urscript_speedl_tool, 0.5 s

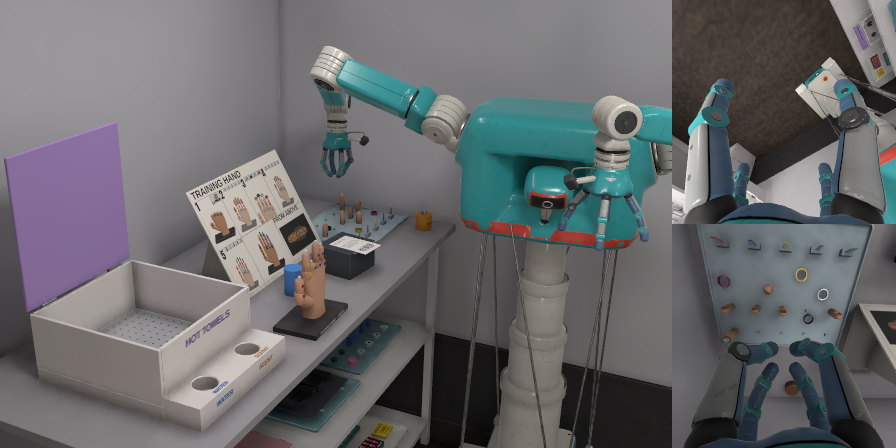R 3 755 2388, -1 100 -2, -93 -2 -36, 22, tips 0 -18 123, 17 0 123, 0 18 123, -18 0 123. L 495 572 1452, 0 100 0, -93 0 36, 126, tips 0 73 123, 73 0 123, 0 -73 123, -73 0 123. Base. Camera 921, 0 36 93, 100 0 0

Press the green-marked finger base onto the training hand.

speedl(in_tool([-0.180, -0.088, 0.084, -0.01, -0.01, 0.03]), a=5) # right
rq_move(211) # right
set_thumb([0.000, 0.000, 0.000]) # right
set_index([0.000, 0.000, 0.000]) # right
set_middle([0.000, 0.000, 0.000]) # right
set_ring([0.000, 0.000, 0.000]) # right
speedl(in_tool([0.000, 0.000, 0.000, 0.00, 0.00, 0.00]), a=5) # left
rq_move(0) # left
set_thumb([0.000, 0.000, 0.000]) # left
set_index([0.000, 0.000, 0.000]) # left
set_middle([0.000, 0.000, 0.000]) # left
set_ring([0.000, 0.000, 0.000]) # left
set_base([0.000, 0.000, 0.000])
